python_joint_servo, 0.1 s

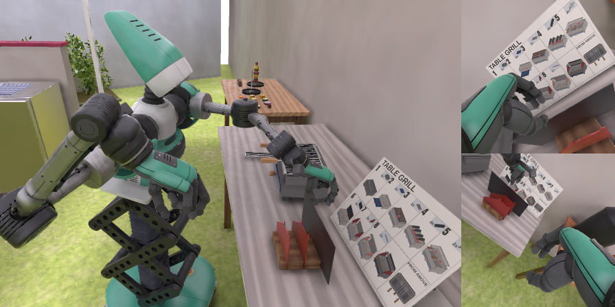R joints 141 102 -87 107 -73 100 167, 345 -458 365, 0 0 -100, 91 42 0, 32, tips 15 23 124, 24 71 126, 6 71 125, -10 41 66, -21 40 60. L joints 101 -8 -86 58 44 -89 83, 629 -109 203, 15 4 -99, -94 -32 -15, 20, tips 15 -29 124, 24 -64 125, 6 -64 125, -10 -41 66, -21 -39 60. Torso joints 226. Base. Camera 543 -854 709, -22 86 -45, 97 26 2
right.servo_j([2.468, 1.779, -1.513, 1.863, -1.282, 1.744, 2.918])
right.gripper.move(0.032)
right.move_thumb(0.015, 0.023, 0.124)
right.move_index(0.024, 0.071, 0.126)
right.move_middle(0.006, 0.071, 0.125)
right.move_ring(-0.010, 0.041, 0.066)
right.move_little(-0.021, 0.040, 0.060)
left.servo_j([1.757, -0.142, -1.504, 1.005, 0.775, -1.548, 1.455])
left.gripper.move(0.020)
left.move_thumb(0.015, -0.029, 0.124)
left.move_index(0.024, -0.064, 0.125)
left.move_middle(0.006, -0.064, 0.125)
left.move_ring(-0.010, -0.041, 0.066)
left.move_little(-0.021, -0.039, 0.060)
torso.move(0.226)
base.move(0.000, 0.000, 0.000)

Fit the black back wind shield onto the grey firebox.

right.move_middle(0.006, 0.070, 0.125)
right.move_ring(-0.010, 0.041, 0.065)
left.servo_j([1.744, -0.143, -1.510, 1.004, 0.766, -1.541, 1.462])
